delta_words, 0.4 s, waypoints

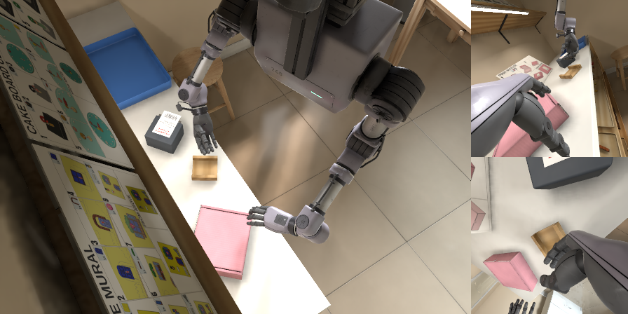R -80 1451 870, 35 5 -94, -12 99 1, 21, tips 15 29 125, 22 65 126, 5 65 125, -12 65 122, -32 67 109. L 144 1473 594, -32 93 19, 83 37 -41, 96, tips 15 12 123, 26 -104 125, 5 -106 125, -16 -106 122, -40 -102 103. Base. Camera 1566, 2 87 50, 100 -2 0

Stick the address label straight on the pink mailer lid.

R left 35 down 29 away 150 tipaway 13 cw 21 tipright 7 open 4t500498500i500503499m500502501r500502500l500502500 L right 1t500500500i500498500m500501500r500500500l500500501
